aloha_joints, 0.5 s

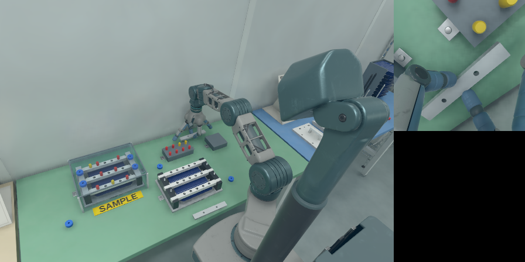R joints 49 -47 57 55 0 68 -2, 689 -141 39, 0 0 -100, 100 1 0, 17, tips 0 -18 157, 113 0 147, 0 18 157, -113 0 147. Torso joints 550. Base. Camera -150 453 921, 62 -45 -64, -52 -85 10
[0.847, -0.817, 0.999, 0.953, 0.005, 1.189, -0.043, 0.11, 0.000, -0.018, 0.157, 0.113, 0.000, 0.147, 0.000, 0.018, 0.157, -0.113, 0.000, 0.147, 0.550, 0.000, 0.000, 0.000]

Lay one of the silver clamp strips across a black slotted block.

[0.979, -0.995, 0.801, 1.069, 0.004, 1.266, -0.210, 0.02, 0.000, -0.012, 0.154, 0.107, 0.000, 0.152, 0.000, 0.007, 0.152, -0.105, 0.000, 0.152, 0.550, 0.000, 0.000, 0.000]
